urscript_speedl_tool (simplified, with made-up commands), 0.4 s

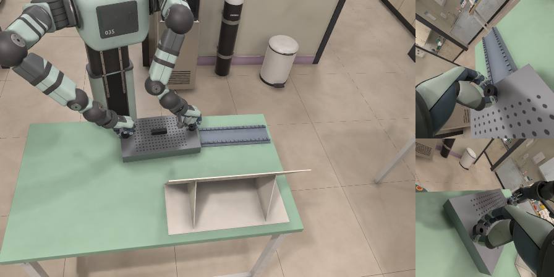R -209 988 820, 0 100 0, 86 0 51, 22, tips 12 20 105, 21 54 105, 5 55 105, -8 36 47. L 41 988 881, 0 100 0, -85 0 -52, 23, tips 14 -21 104, 20 -56 105, 5 -56 105, -8 -36 47. Base. Camera 1048, 8 77 64, 99 -11 0

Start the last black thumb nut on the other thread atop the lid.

right: speedl(in_tool([-0.002, 0.000, 0.003, 0.01, 0.01, 1.99]), a=5)
right: rq_move(232)
right: set_thumb([0.000, 0.000, 0.000])
right: set_index([0.000, 0.000, 0.000])
right: set_middle([0.000, 0.000, 0.000])
right: set_ring([0.000, 0.000, 0.000])
left: speedl(in_tool([0.001, 0.001, 0.001, 0.00, 0.00, 1.97]), a=5)
left: rq_move(230)
left: set_thumb([0.000, 0.000, 0.000])
left: set_index([0.000, 0.000, 0.000])
left: set_middle([0.000, 0.000, 0.000])
left: set_ring([0.000, 0.000, 0.000])
set_base([0.000, 0.000, 0.000])
